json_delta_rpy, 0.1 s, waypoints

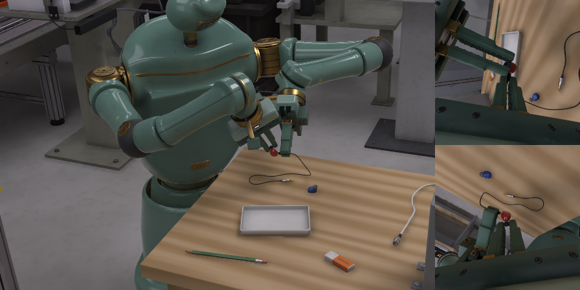R 579 53 119, -30 49 -82, -19 -87 -45, 10. L 598 85 105, 72 -46 -52, -40 34 -85, 5. Camera 1828 -474 813, -85 27 -45, 34 94 -7

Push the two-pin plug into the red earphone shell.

{"right": {"position": {"x": 0.0, "y": -0.2, "z": 0.1}, "grip": 0.00}, "left": {"position": {"x": -6.0, "y": -8.6, "z": 2.5}, "rotation": {"roll": -1.6, "pitch": 1.1, "yaw": -1.0}, "grip": 0.00}}
